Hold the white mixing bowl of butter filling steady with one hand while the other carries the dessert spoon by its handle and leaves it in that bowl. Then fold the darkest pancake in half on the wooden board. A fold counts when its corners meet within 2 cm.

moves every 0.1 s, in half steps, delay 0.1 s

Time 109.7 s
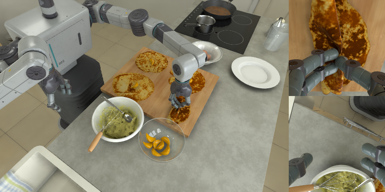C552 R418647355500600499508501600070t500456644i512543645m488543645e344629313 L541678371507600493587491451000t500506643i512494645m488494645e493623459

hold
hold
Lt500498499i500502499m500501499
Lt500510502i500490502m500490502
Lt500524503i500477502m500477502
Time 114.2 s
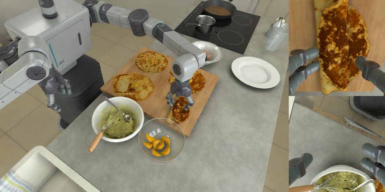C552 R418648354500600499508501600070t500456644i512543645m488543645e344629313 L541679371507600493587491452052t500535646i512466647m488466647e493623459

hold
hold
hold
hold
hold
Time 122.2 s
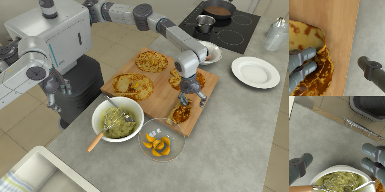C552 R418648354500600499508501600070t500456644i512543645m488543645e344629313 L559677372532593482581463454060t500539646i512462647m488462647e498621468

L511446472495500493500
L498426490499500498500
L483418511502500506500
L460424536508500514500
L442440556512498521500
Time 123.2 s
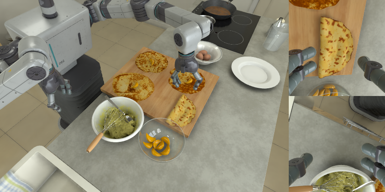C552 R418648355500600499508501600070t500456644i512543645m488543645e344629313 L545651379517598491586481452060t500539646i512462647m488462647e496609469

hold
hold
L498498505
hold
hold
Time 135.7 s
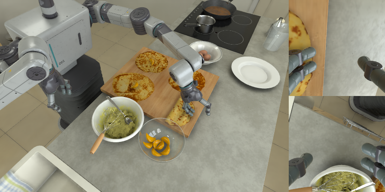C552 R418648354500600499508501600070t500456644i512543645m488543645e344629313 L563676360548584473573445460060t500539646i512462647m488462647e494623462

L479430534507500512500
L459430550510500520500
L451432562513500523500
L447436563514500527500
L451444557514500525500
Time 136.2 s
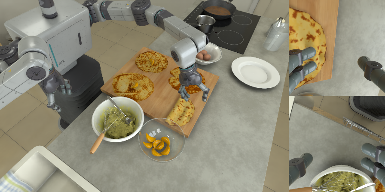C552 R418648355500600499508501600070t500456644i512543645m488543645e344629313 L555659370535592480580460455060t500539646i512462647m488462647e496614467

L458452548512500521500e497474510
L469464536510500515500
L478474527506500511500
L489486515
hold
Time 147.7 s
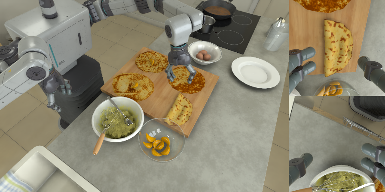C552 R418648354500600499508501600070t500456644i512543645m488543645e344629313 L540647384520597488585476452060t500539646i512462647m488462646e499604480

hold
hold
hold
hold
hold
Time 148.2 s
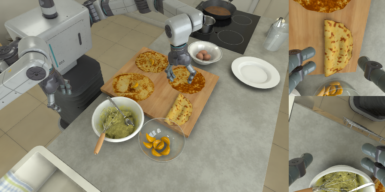C552 R418648354500600499508501600070t500456644i512543645m488543645e344629313 L540647384520597488585476452060t500539646i512462647m488462646e499604480

hold
hold
hold
hold
hold
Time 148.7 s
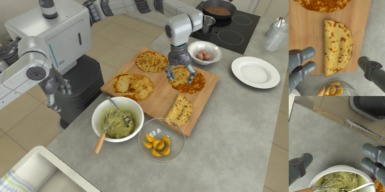C552 R418648354500600499508501600070t500456644i512543645m488543645e344629313 L540647384520597488585476452060t500539646i512462647m488462646e499604480

hold
hold
hold
hold
hold
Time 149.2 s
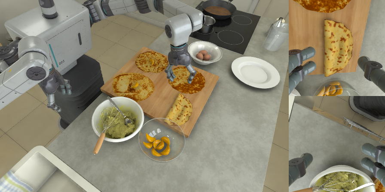C552 R418648354500600499508501600070t500456644i512543645m488543645e344629313 L540647384520597488585476452060t500539646i512462647m488462646e499604480

hold
hold
hold
hold
hold
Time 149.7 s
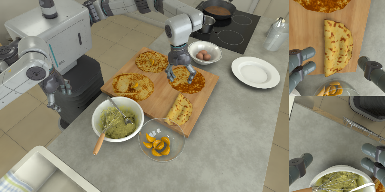C552 R418648354500600499508501600070t500456644i512543645m488543645e344629313 L540647384520597488585476452060t500539646i512462647m488462646e499604480

hold
hold
hold
hold
hold
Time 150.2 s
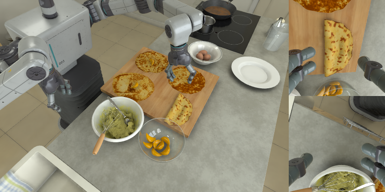C552 R418648354500600499508501600070t500456644i512543645m488543645e344629313 L540647384520597488585476452060t500539646i512462647m488462646e499604480

hold
hold
hold
hold
hold
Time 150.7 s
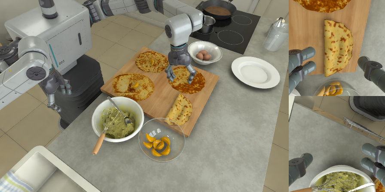C552 R418648354500600499508501600070t500456644i512543645m488543645e344629313 L540647384520597488585476452060t500539646i512462647m488462646e499604480

hold
hold
hold
hold
hold
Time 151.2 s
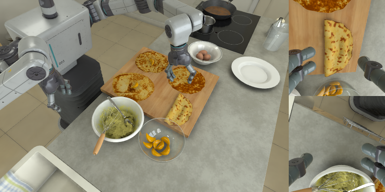C552 R418648354500600499508501600070t500456644i512543645m488543645e344629313 L540647384520597488585476452060t500539646i512462647m488462646e499604480

hold
hold
hold
hold
hold
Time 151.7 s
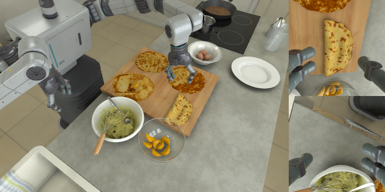C552 R418648354500600499508501600070t500456644i512543645m488543645e344629313 L540647384520597488585476452060t500539646i512462647m488462646e499604480

hold
hold
hold
hold
hold
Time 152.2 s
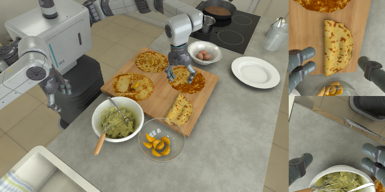C552 R418648354500600499508501600070t500456644i512543645m488543645e344629313 L540647384520597488585476452060t500539646i512462647m488462646e499604480

hold
hold
hold
hold
hold
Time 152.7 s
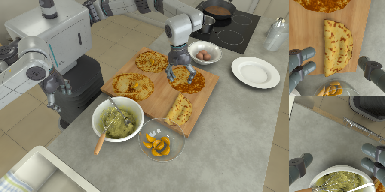C552 R418648354500600499508501600070t500456644i512543645m488543645e344629313 L540647384520597488585476452060t500539646i512462647m488462646e499604480

hold
hold
hold
hold
hold
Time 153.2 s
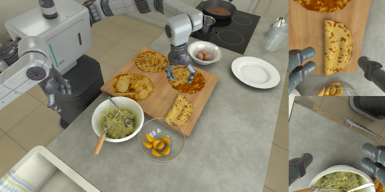C552 R418648354500600499508501600070t500456644i512543645m488543645e344629313 L540647384520597488585476452060t500539646i512462647m488462646e499604480

hold
hold
hold
hold
hold
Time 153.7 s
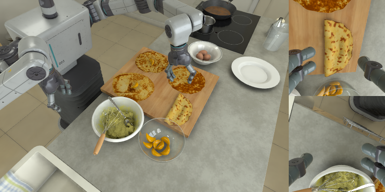C552 R418648354500600499508501600070t500456644i512543645m488543645e344629313 L540647384520597488585476452060t500539646i512462647m488462646e499604480

hold
hold
hold
hold
hold
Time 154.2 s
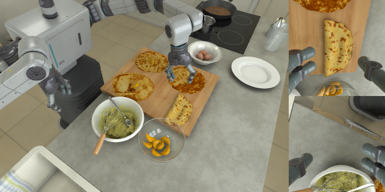C552 R418648354500600499508501600070t500456644i512543645m488543645e344629313 L540647384520597488585476452060t500539646i512462647m488462646e499604480

hold
hold
hold
hold
hold
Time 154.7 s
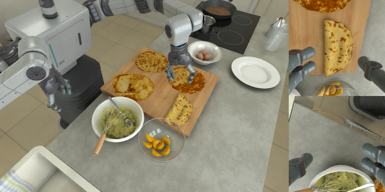C552 R418648354500600499508501600070t500456644i512543645m488543645e344629313 L540647384520597488585476452060t500539646i512462647m488462646e499604480

hold
hold
hold
hold
hold
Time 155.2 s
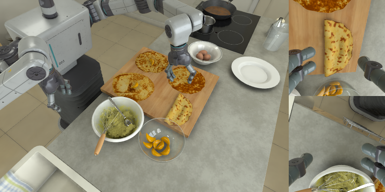C552 R418648354500600499508501600070t500456644i512543645m488543645e344629313 L540647384520597488585476452060t500539646i512462647m488462646e499604480

hold
hold
hold
hold
hold
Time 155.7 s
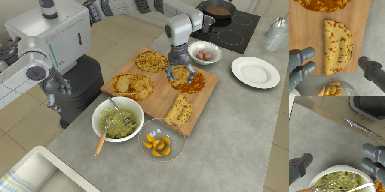C552 R418648354500600499508501600070t500456644i512543645m488543645e344629313 L540647384520597488585476452060t500539646i512462647m488462646e499604480

hold
hold
hold
hold
hold
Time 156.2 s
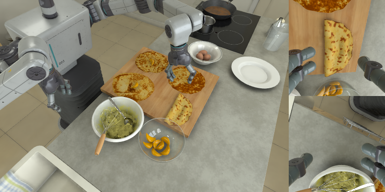C552 R418648354500600499508501600070t500456644i512543645m488543645e344629313 L540647384520597488585476452060t500539646i512462647m488462646e499604480

hold
hold
hold
hold
hold
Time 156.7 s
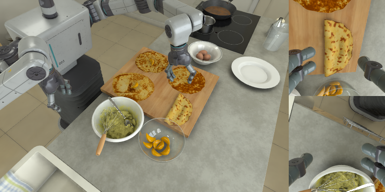C552 R418648354500600499508501600070t500456644i512543645m488543645e344629313 L540647384520597488585476452060t500539646i512462647m488462646e499604480

hold
hold
hold
hold
hold
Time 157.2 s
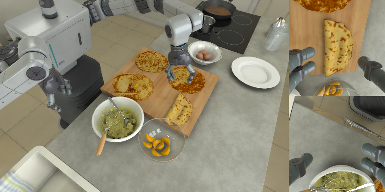C552 R418648354500600499508501600070t500456644i512543645m488543645e344629313 L540647384520597488585476452060t500539646i512462647m488462646e499604480

hold
hold
hold
hold
hold
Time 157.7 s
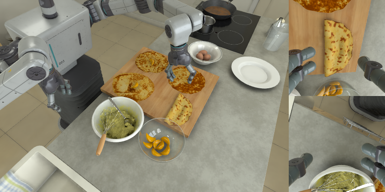C552 R418648354500600499508501600070t500456644i512543645m488543645e344629313 L540647384520597488585476452060t500539646i512462647m488462646e499604480

hold
hold
hold
hold
hold
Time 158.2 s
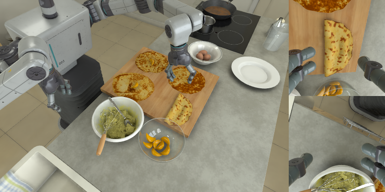C552 R418648354500600499508501600070t500456644i512543645m488543645e344629313 L540647384520597488585476452060t500539646i512462647m488462646e499604480

hold
hold
hold
hold
hold
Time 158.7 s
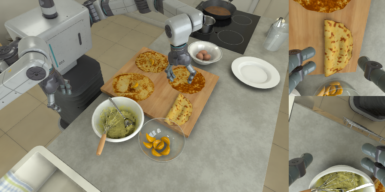C552 R418648354500600499508501600070t500456644i512543645m488543645e344629313 L540647384520597488585476452060t500539646i512462647m488462646e499604480

hold
hold
hold
hold
hold
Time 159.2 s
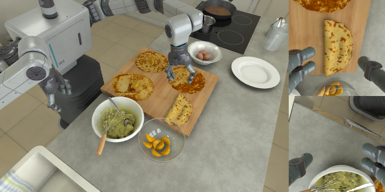C552 R418648354500600499508501600070t500456644i512543645m488543645e344629313 L540647384520597488585476452060t500539646i512462647m488462646e499604480

hold
hold
hold
hold
hold
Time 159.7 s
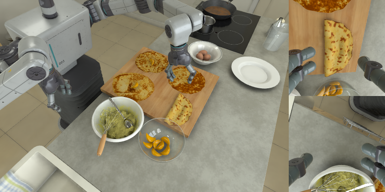C552 R418648354500600499508501600070t500456644i512543645m488543645e344629313 L540647384520597488585476452060t500539646i512462647m488462646e499604480

hold
hold
hold
hold
hold
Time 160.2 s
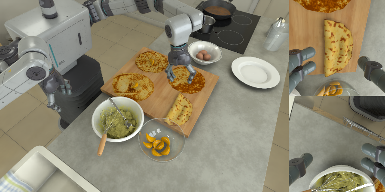C552 R418648354500600499508501600070t500456644i512543645m488543645e344629313 L540647384520597488585476452060t500539646i512462647m488462646e499604480

hold
hold
hold
hold
hold
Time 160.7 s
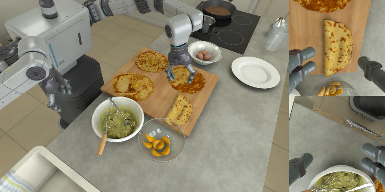C552 R418648354500600499508501600070t500456644i512543645m488543645e344629313 L540647384520597488585476452060t500539646i512462647m488462646e499604480

hold
hold
hold
hold
hold
